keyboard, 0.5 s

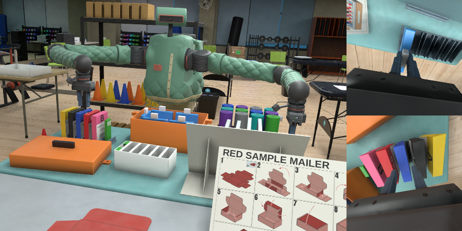R -442 393 1528, 0 100 0, -95 0 32, 36. L 531 431 1248, 0 100 0, 22 0 98, 14. Camera 586, 1 27 96, 100 -5 0

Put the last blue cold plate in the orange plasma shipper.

L> a3 r105 w3 x14
